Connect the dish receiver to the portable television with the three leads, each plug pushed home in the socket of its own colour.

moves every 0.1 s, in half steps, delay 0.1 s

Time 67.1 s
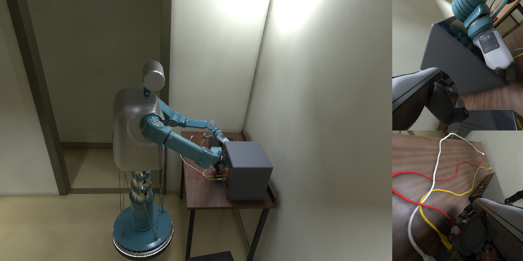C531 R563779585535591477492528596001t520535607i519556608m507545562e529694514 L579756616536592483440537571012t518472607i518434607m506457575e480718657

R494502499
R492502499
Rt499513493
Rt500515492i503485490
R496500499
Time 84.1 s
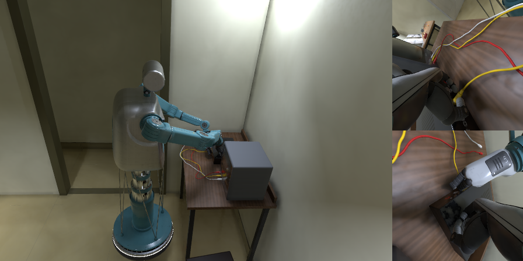C531 R573769620552581471492538592000t517539606i520548607m507545563e524693553 L553779643531593517493485599011t518471605i517435608m507456566e473713678

L500498500m500501505
L496492499m500501504
L488482498m500501503
L480470497
L476470500500494500500
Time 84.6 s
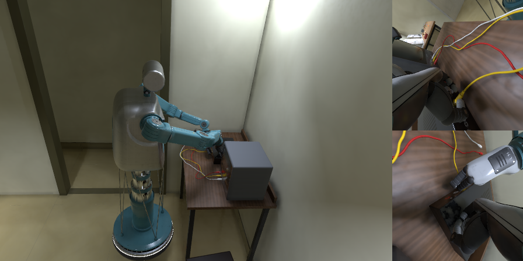C531 R573769620552581471492538592000t517539606i520548607m507545563e524693553 L551777643531593517492485599011t517472607i517434608m507457573e472713680

L474478508498486498500
L472492520499478496500
L475506530499472494500
L474514536499466494500
L474518536497464491500
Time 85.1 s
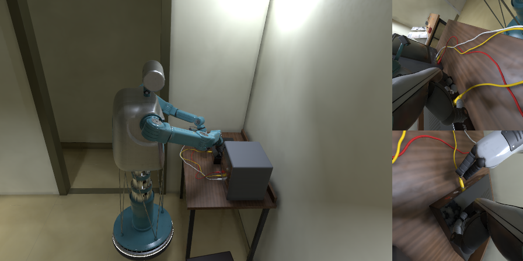C531 R573769620552581471492538592000t517539606i520548607m507545563e524693553 L544772647532592521477486596011t517472607i517434608m507457574e462713688

L473518538497464491500
L475518538499464492500
L475516540499464492500
L473514542499464492500
L473512552499464492500
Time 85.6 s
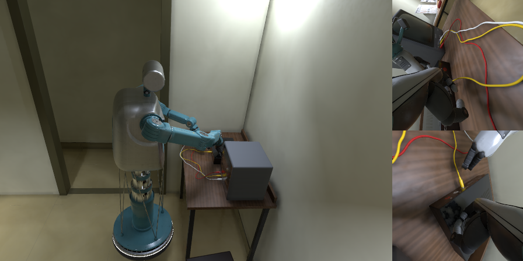C531 R573769620552581471492538592000t517539606i520548607m507545563e524693553 L536776657530591530446490584011t517472607i517434608m507457574e447717692

L470508568499464494500
L470502582499462494500
L468498592501462494500
L469496598501464494500
L469496600501464496500
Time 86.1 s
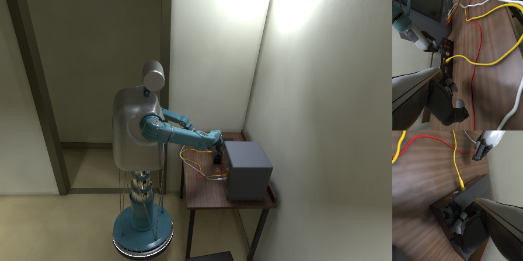C531 R573769620552581471492538592000t517539606i520548607m507545563e524693553 L528777676524589539421495561011t517472607i517434608m507457574e432717695

L470496596499464496500
L471496590499466494500
L477496575501472496500
L486498550500482498500
L494500525500490498500
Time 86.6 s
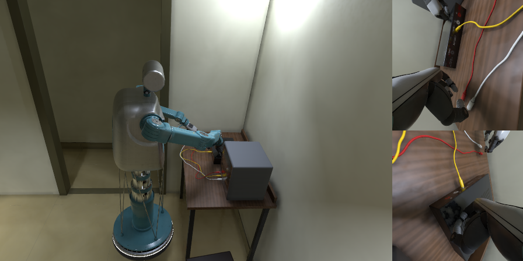C531 R573769620552581471492538592000t517539606i520548607m507545563e524693553 L520776699516589543407500536011t517472607i517434608m507457574e422713699

L498502510
hold
hold
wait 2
L498500500501500504500t499506501i499495500
L494500499503500509500t499511500i499489500
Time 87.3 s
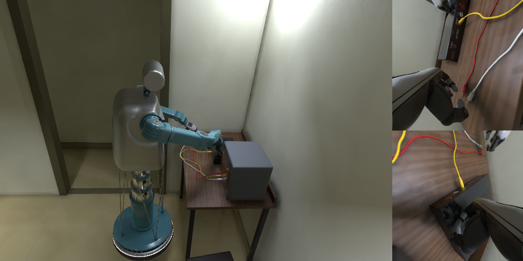C531 R573769620552581471492538592000t517539606i520548607m507545563e524693553 L519775704515588545405501530011t517472607i517434608m507457574e421713699

L490500498504500513500t498514504i498485505
L488500498504500515500t498514511i498483514
L486500498503500517500t499514516i499487516
L488498498504500515500t501510512i500493510
L488500498506500515500t501505505
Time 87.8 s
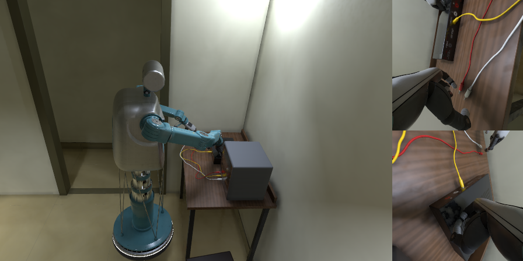C531 R573769620552581471492538592000t517539606i520548607m507545563e524693553 L515775703505588547405489530042t515491618i515412622m507457574e422711700

L488504498504500515500t500501501
L494514497503500509500
L500522500501500504500t499501500
L504522499
L511514498
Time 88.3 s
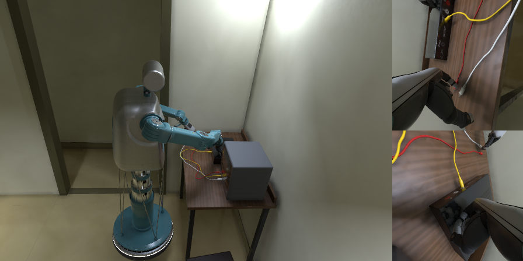C531 R573769620552581471492538592000t517539606i520548607m507545563e524693553 L512777703497586550407480529047t515496624i515410625m507457574e424712700

L519506495
L525502494
L523498494
L517496497t500499499i500502496
L510496500499500494500t500495494i500508488
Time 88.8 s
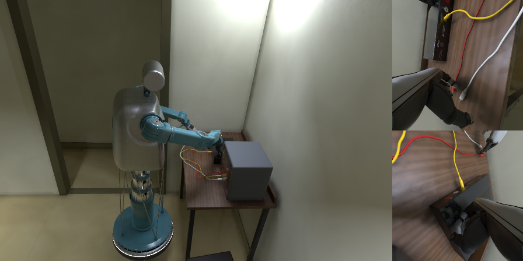C531 R573769620552581471492538592000t517539606i520548607m507545563e524693553 L517778702497586550407479529048t515496624i515410625m507457574e428715698

L503498505496500489500t501489485i501511483
L501506506494500485500t501490484i501510487
L503514507495500481500t501490489i501509494
L503520507495500481500t501489496i501509499
L505520505495500481500t501490499i501511500
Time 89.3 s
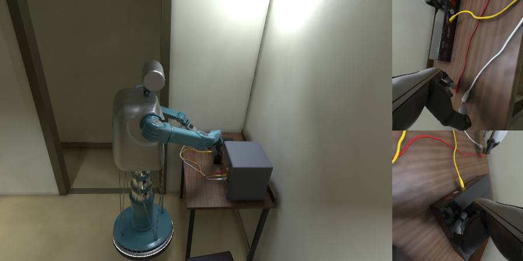C531 R573769620552581471492538592000t517539606i520548607m507545563e524693553 L518779702506588547405490530027t516484608i516425608m507457574e424715697

L504524503496500487500t501490499i501505500
L502526502t500496500i500501500
L502522502t500502499i501503498m500500499
L504516501t500505500i500502500m499500500
Lt500499500
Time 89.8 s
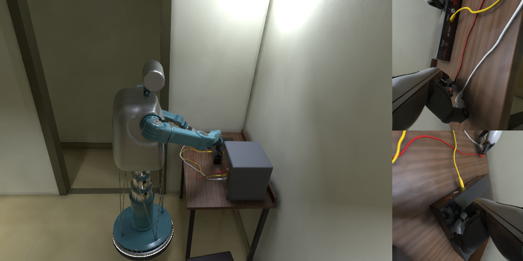C531 R573769620552581471492538592000t517539606i520548607m507545563e524693553 L519784703514588545405500530012t517473607i518434607m507457574e422717695

L502504500
Lt501496500
Lt501497499i501503499m500499500
Lt501493497i501508497m501500497
Lt501491496i502510496
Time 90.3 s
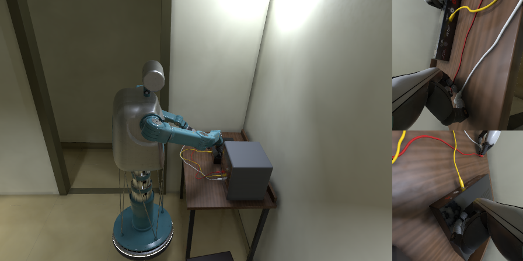C531 R573769620552581471492538592000t517539606i520548607m507545563e524693553 L519785703514588545405500530010t517471606i518437607m506457574e422717695

Lt500494498i501507498m500500497
Lt500499501i500502501m500500497
Lt500502501i500499501m500500497
Lm500500497
Lt500499500i500501501m500500497
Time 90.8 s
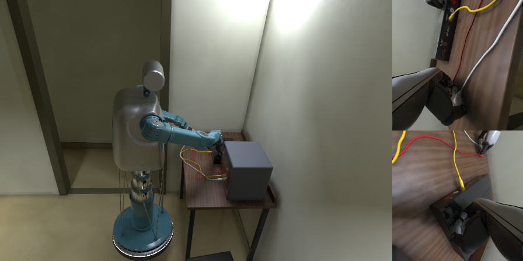C531 R573769620552581471492538592000t517539606i520548607m507545563e524693553 L519785703514588545405500530002t518467605i519443606m506457569e422717694

Lm500499498
hold
Lt500498500i500502500
Lt500498499m500500499
Lt500497499i500503499m500499498
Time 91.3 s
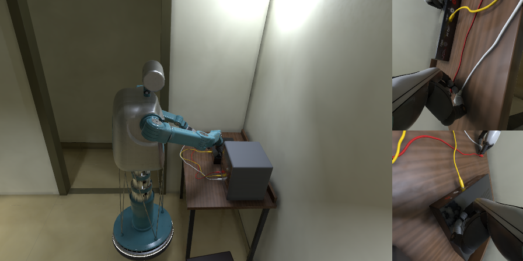C531 R573769620552581471492538592000t517539606i520548607m507545563e524693553 L519785703514588545405500530002t518466606i519443607m507456566e422717695

L502500502i501504498
L502496502t500497498m500499498
L504488501t500496498i501505498
L504484501t500498499i500504499
L502484500t500499500i500503499m500501501
